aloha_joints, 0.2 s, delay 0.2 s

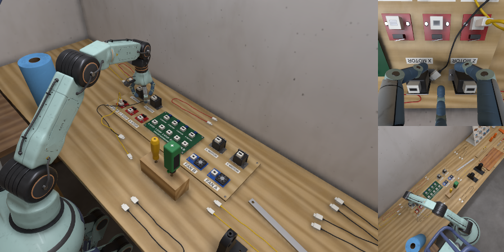R joints -17 33 66 -3 70 -42, 561 176 911, 0 1 -100, 50 87 1, 61, tips 0 -38 147, 34 19 147, -33 19 147. Torso joints 153. Base. Camera -56 -659 1679, 55 47 -69, 68 -73 4
[-0.305, 0.570, 1.159, -0.058, 1.222, -0.729, 0.43, 0.000, -0.038, 0.147, 0.034, 0.019, 0.147, -0.033, 0.019, 0.147, 0.153, 0.000, 0.000, 0.000]

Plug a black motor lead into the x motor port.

[-0.305, 0.572, 1.168, -0.058, 1.208, -0.726, 0.43, 0.000, -0.038, 0.147, 0.034, 0.019, 0.147, -0.034, 0.019, 0.146, 0.153, 0.000, 0.000, 0.000]
